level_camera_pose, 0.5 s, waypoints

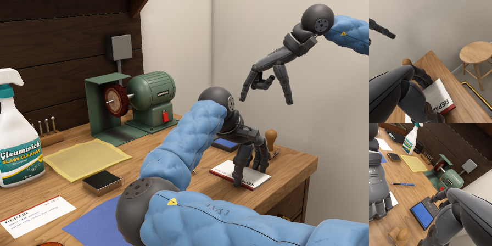R 206 269 876, 0 100 0, -92 0 40, 71, tips 17 -13 122, 29 105 123, 6 44 76, -13 40 71. L 143 407 728, 1 100 2, -69 2 -72, 70, tips 17 -3 124, 27 -89 124, 6 -90 124, -16 -85 121. Camera 424, -1 36 93, 100 2 0
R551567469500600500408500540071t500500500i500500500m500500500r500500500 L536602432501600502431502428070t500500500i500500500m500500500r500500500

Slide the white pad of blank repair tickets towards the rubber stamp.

R548569468500600500407500537058t500509502i499485502r500500496 L536601432501600502431502428056t500499500i500501500m500502500
